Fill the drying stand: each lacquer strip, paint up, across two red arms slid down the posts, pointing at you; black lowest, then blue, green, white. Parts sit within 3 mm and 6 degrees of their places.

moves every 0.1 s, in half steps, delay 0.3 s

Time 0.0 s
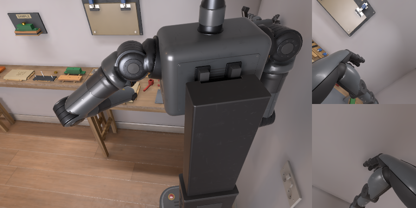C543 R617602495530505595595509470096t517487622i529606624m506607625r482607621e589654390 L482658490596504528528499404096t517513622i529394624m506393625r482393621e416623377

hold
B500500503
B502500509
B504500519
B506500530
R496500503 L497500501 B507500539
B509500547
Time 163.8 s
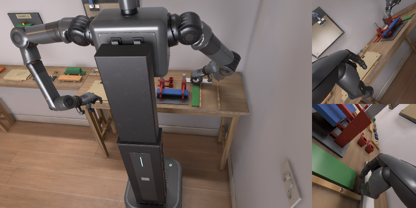C543 R556737553502596527408491538003t517532622i525558624m506544574r487540566e576640465 L395708472511595528449530419032t517487623i526421625m506456575r487460567e343597474

R495500469t500498500i500501500
R494500462
R493500457
R492500455
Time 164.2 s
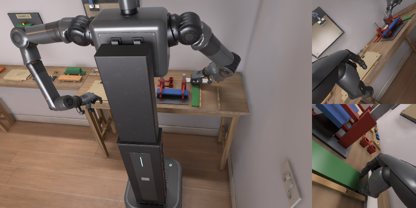C543 R555738549502596527408491538007t516530624i525563625m506544575r487540567e577640461 L395708472511595528449530419032t517487623i526421625m506456575r487460567e343597474

R492500452
R492500452t501500500
R494500455
R494500462
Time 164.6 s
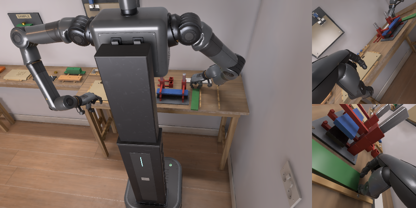C543 R554738541502596527408492538008t516529624i525563625m506544575r487540567e579639454 L395708472511595528449530419032t517487623i526421625m506456575r487460567e343597474

R495500469
R496500476
R497500483
hold
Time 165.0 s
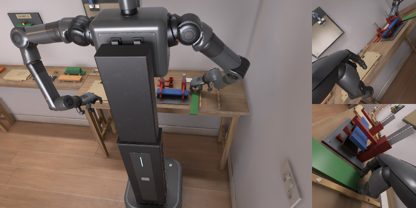C543 R552738531502596527408492539008t517529624i525563625m506544575r487540567e580637446 L395708472511595528449530419032t517487623i526421625m506456575r487460567e343597474

hold
R499494502
R500488504
R501476507
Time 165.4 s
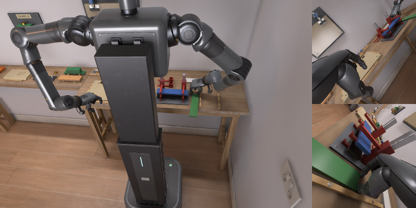C543 R552738528502596527408492538008t517529624i525563625m506544575r487540567e581636443 L395708472511595528449530419032t517487623i526421625m506456575r487460567e343597474

R501470507
R501480503
R500494500
hold
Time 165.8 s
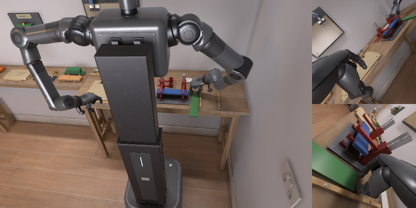C543 R552735529502596527408492538008t517529624i525563625m506544575r487540567e582634444 L395708472511595528449530419032t517487623i526421625m506456575r487460567e343597474

hold
R507496494497500501500t500495500i501505500
R516492490495500502500t500489500i501511500
R523490484492500503500t500485500i502515500
R525488481490500502500t500483500i502517500
